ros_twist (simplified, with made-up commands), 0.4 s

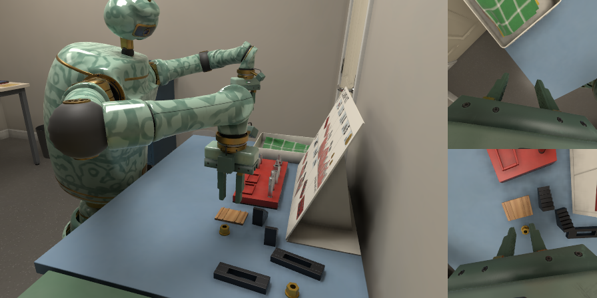R 468 -361 78, 0 1 -100, 94 -33 0, 28. L 514 235 145, 0 -1 -100, -90 -44 0, 55. Base. Camera 467 -986 430, -2 93 -36, 100 3 2

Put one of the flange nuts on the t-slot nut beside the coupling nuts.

right_twist: {linear: {x: -0.026, y: -0.067, z: -0.071}, angular: {x: 0.00, y: 0.00, z: 0.00}}
right_gripper: {position: 0.028}
left_twist: {linear: {x: 0.000, y: 0.000, z: 0.000}, angular: {x: 0.00, y: 0.00, z: 0.00}}
left_gripper: {position: 0.055}
cmd_vel: {linear: {x: 0.000, y: 0.000}, angular: {z: 0.000}}
